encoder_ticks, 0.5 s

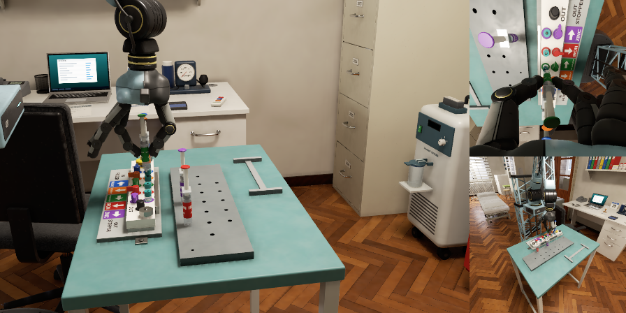R joints 8 19 -20 130 10 35 152, 474 -202 127, -5 1 -100, -99 12 5, 13, tips 0 -20 176, 30 108 169, 0 17 178, -30 115 165. Torso joints 523. Camera 395 -1228 466, 25 91 -34, 96 -27 -1
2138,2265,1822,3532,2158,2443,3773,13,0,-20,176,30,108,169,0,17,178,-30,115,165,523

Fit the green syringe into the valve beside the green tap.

2140,2284,1821,3526,2175,2438,3788,0,0,-15,175,30,98,174,0,10,176,-30,109,169,523
